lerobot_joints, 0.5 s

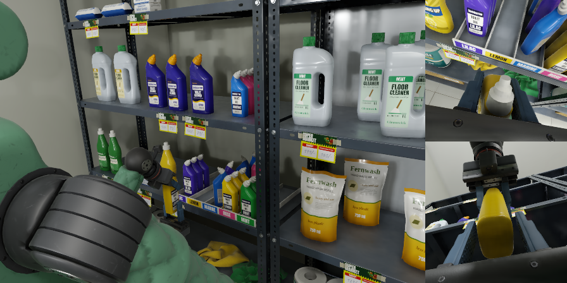R joints 39 11 -67 68 40 101 115, 744 58 65, 0 0 100, -23 -97 0, 55. L joints 22 1 -20 123 -1 -98 12, 755 59 127, 70 -11 -70, -16 -99 0, 36. Torso joints 694. Base. Camera -236 -583 642, 86 41 -29, 41 -91 -6
{"right_j1.pos": 38.8, "right_j2.pos": 10.6, "right_j3.pos": -67.2, "right_j4.pos": 68.3, "right_j5.pos": 39.9, "right_j6.pos": 100.8, "right_j7.pos": 114.6, "right_grip.pos": 50, "left_j1.pos": 22.1, "left_j2.pos": 0.7, "left_j3.pos": -20.0, "left_j4.pos": 122.7, "left_j5.pos": -1.0, "left_j6.pos": -98.3, "left_j7.pos": 12.2, "left_grip.pos": 33, "t1.pos": 693.8, "forward.pos": 0.0, "left.pos": 0.0, "turn_left.pos": 0.0}

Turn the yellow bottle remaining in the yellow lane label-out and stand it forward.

{"right_j1.pos": 38.9, "right_j2.pos": 10.6, "right_j3.pos": -67.1, "right_j4.pos": 68.4, "right_j5.pos": 39.7, "right_j6.pos": 100.6, "right_j7.pos": 114.2, "right_grip.pos": 14, "left_j1.pos": 22.2, "left_j2.pos": 0.7, "left_j3.pos": -20.0, "left_j4.pos": 122.8, "left_j5.pos": -1.0, "left_j6.pos": -98.4, "left_j7.pos": 12.2, "left_grip.pos": 24, "t1.pos": 693.9, "forward.pos": -0.1, "left.pos": 0.0, "turn_left.pos": 0.0}
